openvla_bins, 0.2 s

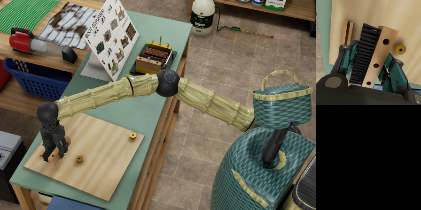R -419 183 1602, -6 66 75, 92 33 -21, 51. Camera 1417, 5 -66 -75

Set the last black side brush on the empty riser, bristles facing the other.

129 118 117 128 128 128 95
